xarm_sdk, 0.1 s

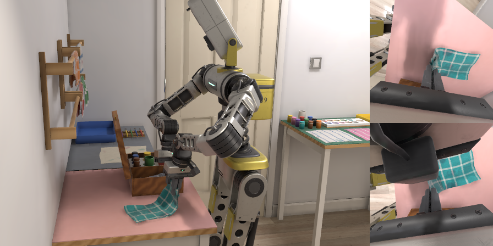R 297 90 98, 4 25 -97, 97 22 9, 2. L 288 156 81, 13 -16 -98, 97 22 9, 3. Base. Camera 572 1535 716, -22 -94 -25, -98 22 2
right.set_servo_cartesian([297.4, 90.0, 97.9, 174.5, -13.3, 103.8])
right.set_gripper_position(18)
left.set_servo_cartesian([287.9, 156.3, 81.0, 174.8, 10.6, 101.7])
left.set_gripper_position(21)
base.move(0.0, 0.0, 0.0)

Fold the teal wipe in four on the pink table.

right.set_servo_cartesian([304.8, 90.8, 103.9, 173.9, -13.0, 103.5])
right.set_gripper_position(0)
left.set_servo_cartesian([294.1, 159.7, 85.0, 174.8, 10.6, 101.2])
left.set_gripper_position(41)
base.move(0.2, 0.0, 0.0)
